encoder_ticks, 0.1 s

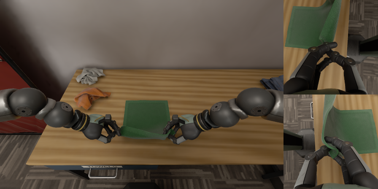R joints 80 70 -91 142 -52 -4 157, 358 -115 928, 9 56 -82, 100 -2 10, 0, tips 0 -4 144, 23 -8 142, 0 13 150, -23 -8 142. L joints 92 69 -105 142 -46 -4 158, 360 116 930, 11 -56 -82, -99 -3 -11, 0, tips 0 -3 140, 23 7 142, 0 -13 150, -23 9 141. Torso joints 719. Base. Head 0 49. Camera 132 0 1443, 66 0 -75, 0 -100 0
2956,2839,1013,3662,1459,2005,3836,0,0,-4,144,23,-8,142,0,13,150,-23,-8,142,3096,2836,852,3667,1520,2001,3844,0,0,-3,140,23,7,142,0,-13,150,-23,9,141,719,0,0,2048,2049,2602

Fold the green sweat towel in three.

2954,2840,1012,3662,1460,2006,3834,0,0,14,133,23,-9,141,0,-9,141,-23,-7,142,3093,2836,851,3666,1519,2004,3845,0,0,-12,134,23,7,141,0,8,141,-23,9,141,719,0,0,2048,2049,2603
